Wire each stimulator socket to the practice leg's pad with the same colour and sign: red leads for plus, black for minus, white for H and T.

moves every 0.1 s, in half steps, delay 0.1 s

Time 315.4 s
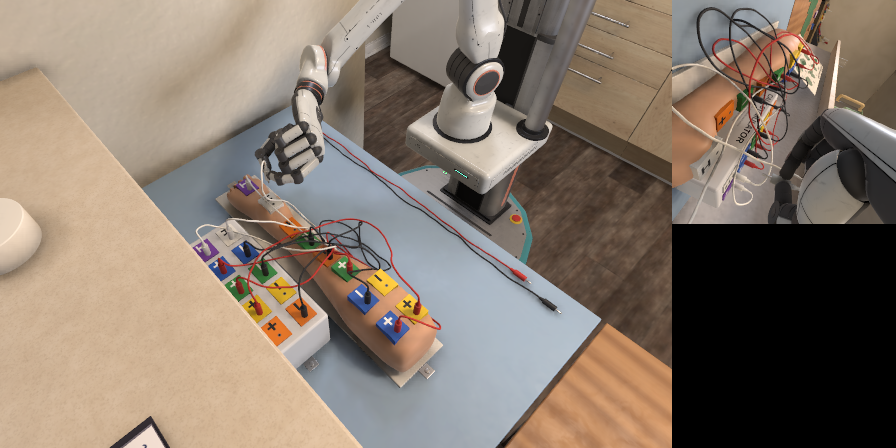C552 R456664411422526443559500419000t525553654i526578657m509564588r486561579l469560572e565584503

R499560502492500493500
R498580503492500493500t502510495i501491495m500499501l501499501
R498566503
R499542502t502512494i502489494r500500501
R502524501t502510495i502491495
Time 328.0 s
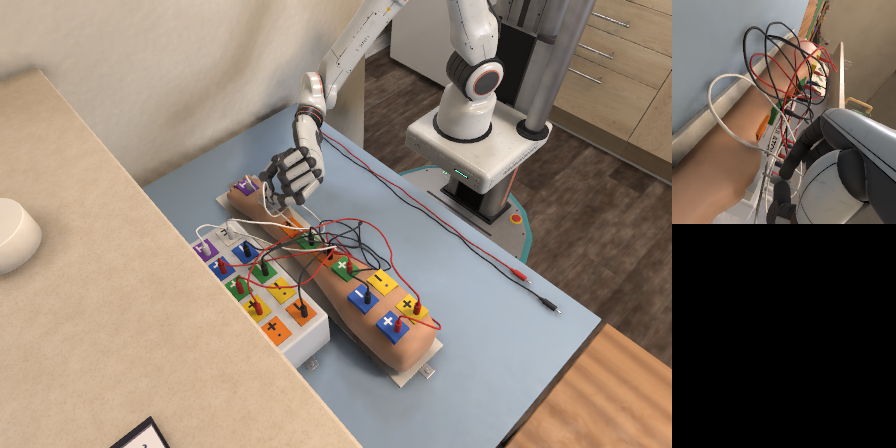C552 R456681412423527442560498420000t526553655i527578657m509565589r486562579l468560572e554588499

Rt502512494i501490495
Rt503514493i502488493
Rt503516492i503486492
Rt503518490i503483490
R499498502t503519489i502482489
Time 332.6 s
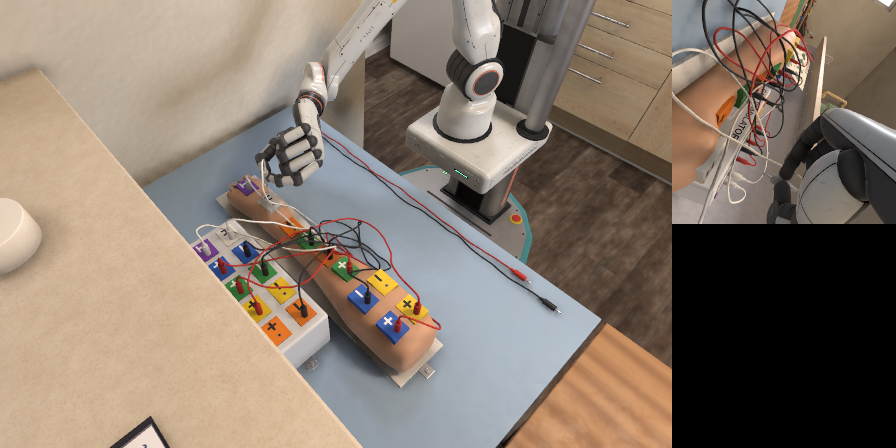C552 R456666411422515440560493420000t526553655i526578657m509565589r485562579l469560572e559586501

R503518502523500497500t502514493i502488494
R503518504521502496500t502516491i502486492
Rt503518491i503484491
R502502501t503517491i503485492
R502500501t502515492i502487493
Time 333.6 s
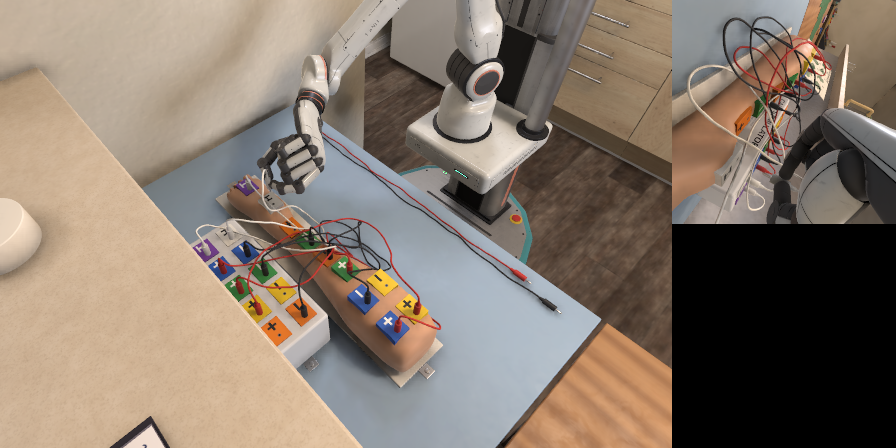C552 R456671412422526443559504420000t526553655i527578657m509565588r485562579l469560572e562585501

R503534504502500497500
R501542503
R501536503
R502524501498500499500
R502514501
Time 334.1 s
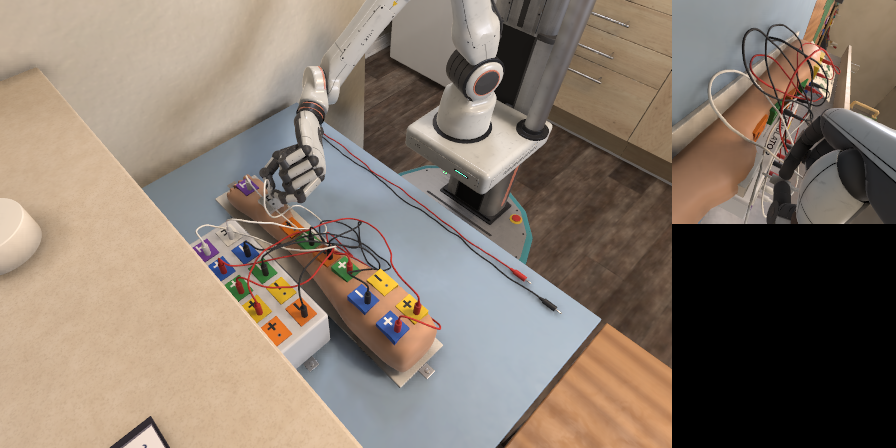C552 R457680412422528443560504420000t526553655i527578657m509565588r485562579l469560572e558586500

R502508501
R501508503
hold
Rt502511494i501491495m500500501
R500504500t502513493i501489493
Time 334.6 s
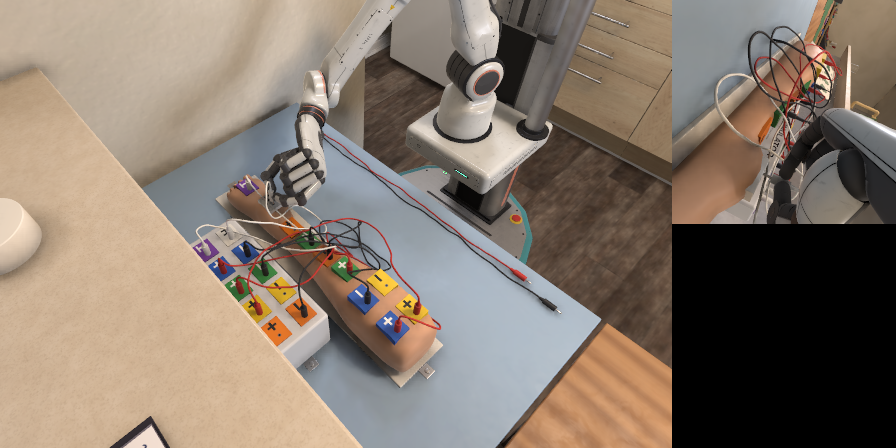C552 R457682412422527443560503420000t525553655i527578657m509565588r485562579l469560572e556587499

Rt503515492i502487492
Rt503517491i503485491
Rt502513493i502488494
Rt502509495i502492496m500500499
hold
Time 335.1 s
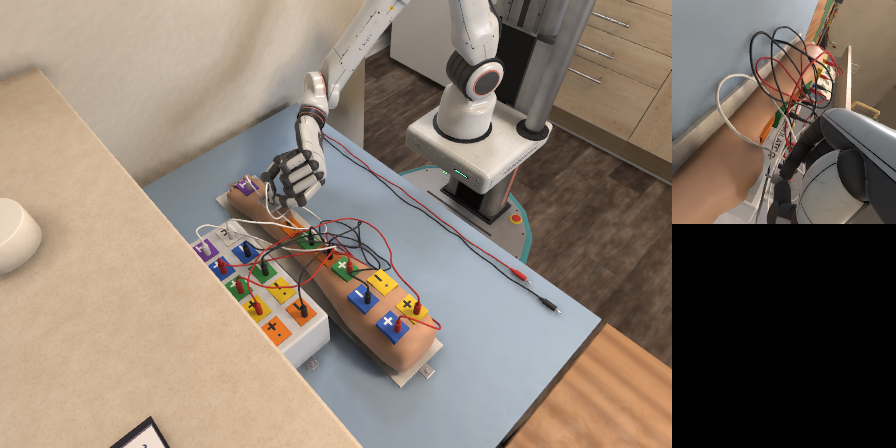C552 R457682412422528443560503420000t525553655i526578657m509564589r485562579l469560572e556587499

hold
R502504501t502511494i502490495m500500501
R502508501t502516492i502486492r500500501
R501512503t503519490i503483490
R501510503t503521488i503481488
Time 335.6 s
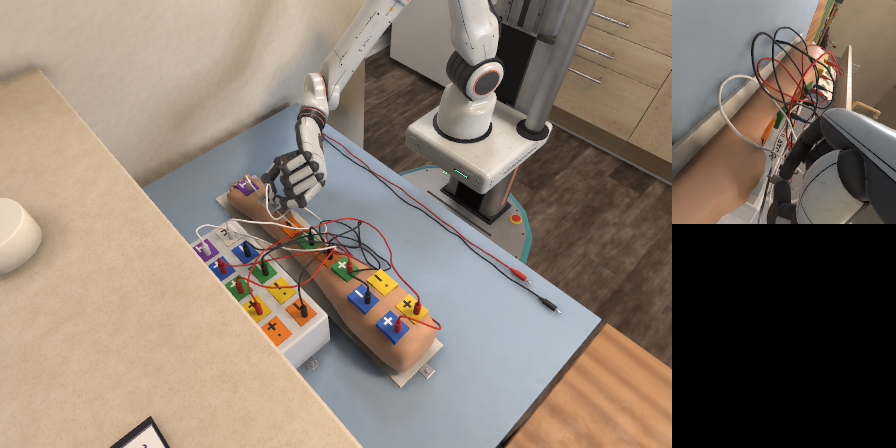C552 R457683412422528443560503420000t525553655i526578657m509564589r485561579l469560572e555587499

R502512501t504523487i505479487
R502514501t504524486i505478486r500500499
R501514503
R501514503
R503516504
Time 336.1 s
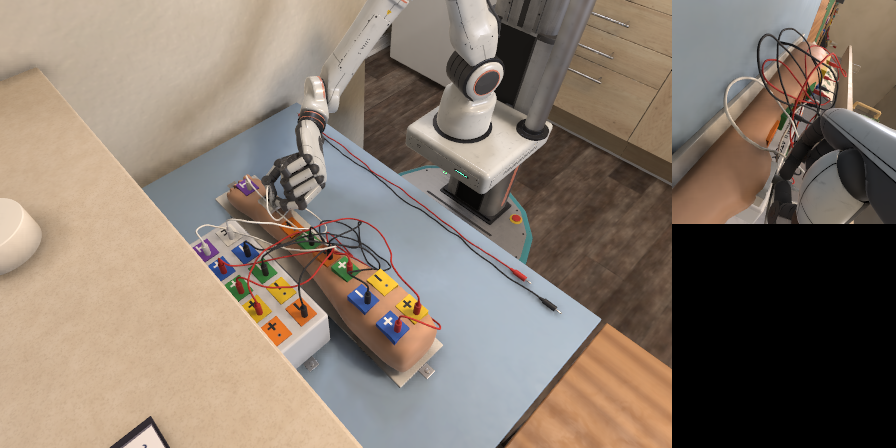C552 R457685412422527443560503420000t525553655i526578657m509565589r486561579l469560572e553588498

R503520504
Rt503523487i505477485
hold
hold
R503510504t504521488i505478486
R503502504t503516491i503484490
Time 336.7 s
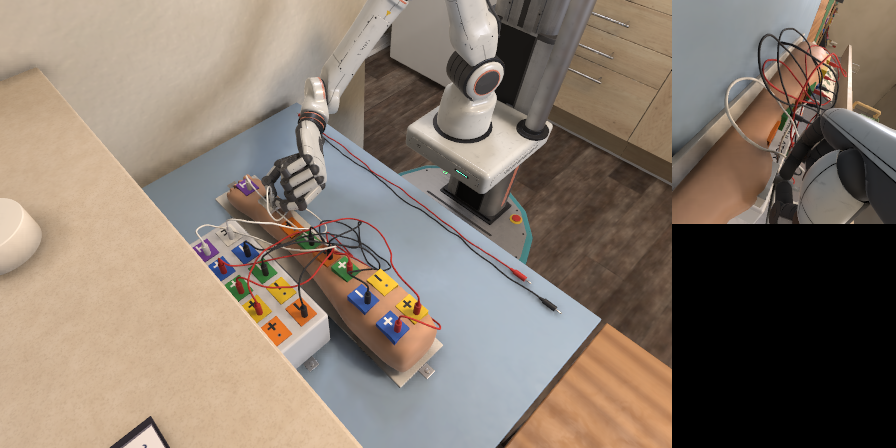C552 R457685412422527443559502420000t523554655i526578657m509565589r486561579l469560572e553588498

R503498504t501506497i501494497
R505492507t500499500i500501500l500500501
R518468529t500499500l500500501
R534444554502498501500t500498500i500501500l501500500
R538444579512486507500t500497500i500502499m500500501r500500501l501500500
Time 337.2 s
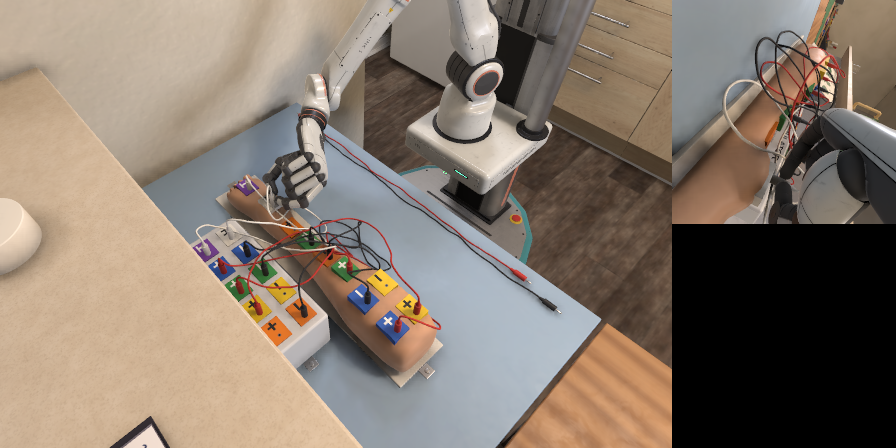C552 R458683414422528443560503420000t524553655i526580658m509565589r486561579l468560572e557587500

R532460594523474513500t500492500i499508499m500499507r500499502l500499502
R523476598532468513500t500494500m500499508r500497509l501497507
R518488598540466511500m500500508r500498505l502496507
R516496594545466509500t501500500i500501500m500499505r500498509l501498507
R511500594550466505500t501500500m500500503r500499507l500501504
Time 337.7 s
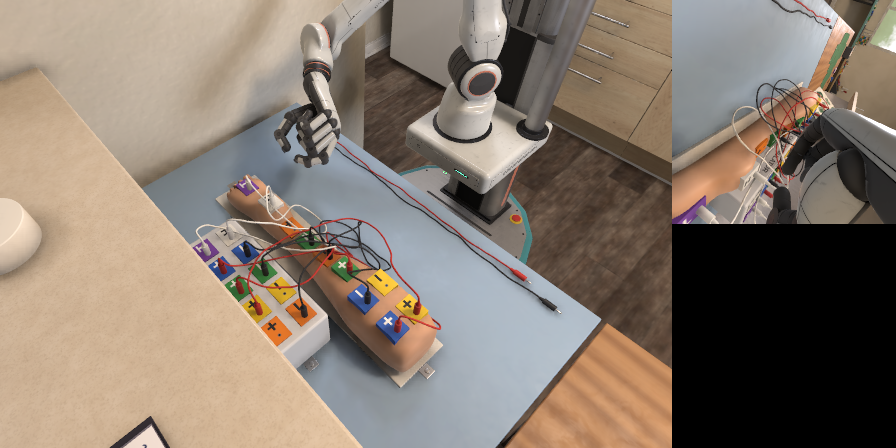C552 R467674437433534434574525438009t524546655i525588656m509563597r486559586l469556578e571583508

R510504593556466502500m499500503r500499506l500501504
R509510590560466499500m499500503l501500502
R508514587563466499500m500500503
R508518583564468497500m500500503l501499501
R509522578565472495500
